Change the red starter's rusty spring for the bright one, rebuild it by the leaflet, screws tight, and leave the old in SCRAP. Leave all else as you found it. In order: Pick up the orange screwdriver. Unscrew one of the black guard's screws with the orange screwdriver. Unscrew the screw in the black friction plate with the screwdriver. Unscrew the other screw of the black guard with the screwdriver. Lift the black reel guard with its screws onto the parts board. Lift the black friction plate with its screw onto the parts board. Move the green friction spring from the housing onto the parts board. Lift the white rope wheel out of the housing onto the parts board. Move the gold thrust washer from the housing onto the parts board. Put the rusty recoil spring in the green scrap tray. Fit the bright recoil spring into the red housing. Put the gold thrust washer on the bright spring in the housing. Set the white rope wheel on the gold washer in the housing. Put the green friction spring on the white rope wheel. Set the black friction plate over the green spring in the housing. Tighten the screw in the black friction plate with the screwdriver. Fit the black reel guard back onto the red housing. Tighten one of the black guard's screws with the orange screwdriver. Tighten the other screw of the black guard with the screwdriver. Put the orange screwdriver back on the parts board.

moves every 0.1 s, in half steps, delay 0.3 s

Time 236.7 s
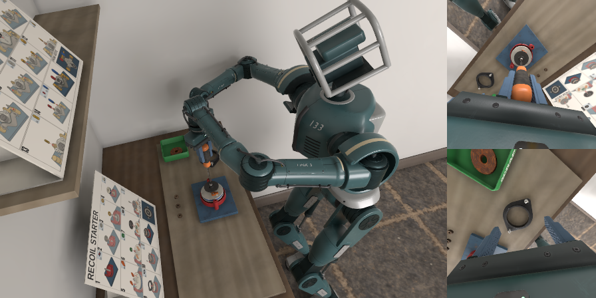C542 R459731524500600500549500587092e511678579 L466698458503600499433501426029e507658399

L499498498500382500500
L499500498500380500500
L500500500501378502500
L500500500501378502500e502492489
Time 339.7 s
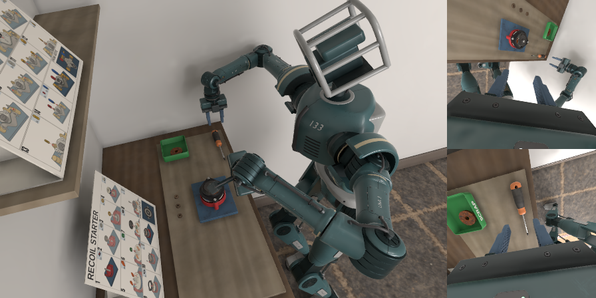C542 R471724540500600500597500526047e528671589 L492674412481575563482434573052e562650334

hold
hold
hold
hold
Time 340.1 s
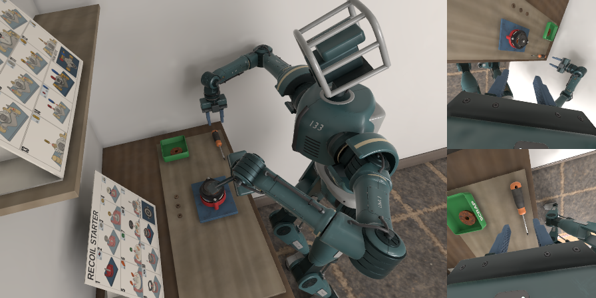C542 R471724540500600500597500526047e528671589 L492674412481575563482434573052e562650334

done
